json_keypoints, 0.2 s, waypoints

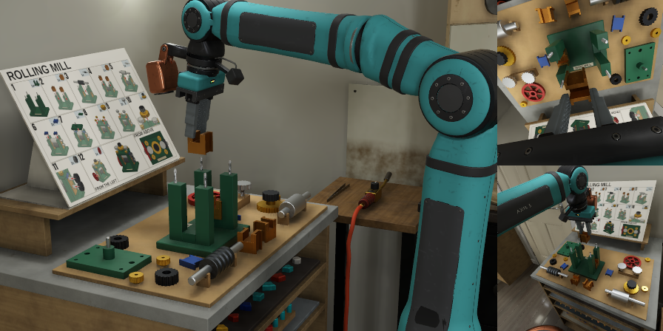R 551 -195 241, 16 -3 -99, 12 99 -1, 31. Camera -54 1172 576, 33 -91 -27, -94 -34 0
{"arm": {"points": [531.4, -191.0, 359.5, 547.4, -219.7, 241.3, 553.7, -169.3, 240.9]}}

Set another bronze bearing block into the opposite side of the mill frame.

{"arm": {"points": [526.8, -134.6, 350.6, 544.3, -146.2, 232.0, 546.6, -126.3, 232.1]}}
